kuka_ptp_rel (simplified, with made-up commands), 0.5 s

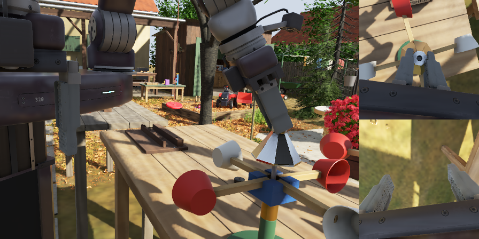R joints 13 1 26 125 0 28 10, 317 -249 261, 0 0 -100, 39 92 0, 94. L joints -26 23 25 95 -54 31 -80, 512 68 262, 44 25 -87, 47 -88 -2, 22. Torso joints 848. Base. Camera 569 -396 349, -45 87 -21, 89 46 5

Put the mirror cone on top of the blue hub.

L: PTP_REL {A1 -0.02, A2 2.01, A3 3.01, A4 -1.84, A5 -4.67, A6 -1.73, A7 5.39}
L: GRIP(0.1)
